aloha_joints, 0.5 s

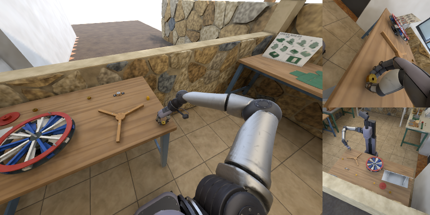R joints 122 67 42 101 -46 -49 -66, 464 -214 15, 0 1 -100, 28 96 1, 18, tips 13 23 104, 21 52 105, 6 53 105, -8 34 52. Torso joints 685. Base. Head -26 46. Camera 124 -37 539, 63 -30 -72, -43 -90 0
[2.123, 1.175, 0.740, 1.756, -0.794, -0.852, -1.149, 0.22, 0.013, 0.023, 0.104, 0.021, 0.052, 0.105, 0.006, 0.053, 0.105, -0.008, 0.034, 0.052, 0.685, 0.000, 0.000, 0.000, -0.448, 0.798]

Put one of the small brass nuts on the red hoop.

[2.278, 1.189, 0.757, 1.768, -0.793, -0.989, -1.052, 0.03, 0.014, 0.040, 0.099, 0.019, 0.044, 0.102, 0.004, 0.044, 0.101, -0.008, 0.034, 0.049, 0.685, 0.000, 0.000, -0.001, -0.447, 0.798]
